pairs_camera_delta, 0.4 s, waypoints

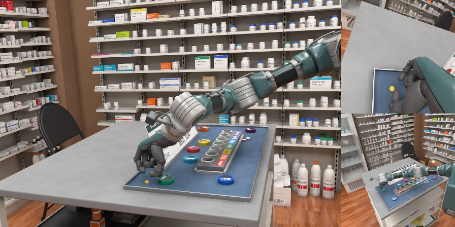R -62 172 941, -12 99 5, -69 -12 71, 12, tips 18 28 107, 17 66 108, 6 43 74, -10 40 66, -22 39 59. Base. Camera 379, -5 -98 -21

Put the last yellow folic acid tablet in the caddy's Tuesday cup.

position x=-2 y=+25 z=-1 grip=-1 thumb thumb_x=+0 thumb_y=+0 thumb_z=+0 index index_x=+0 index_y=+0 index_z=+0 middle middle_x=+0 middle_y=+0 middle_z=+0 ring ring_x=+0 ring_y=+0 ring_z=+0 little little_x=+0 little_y=+0 little_z=+0 | base forward=+0 left=+0 turn_left=+0.0
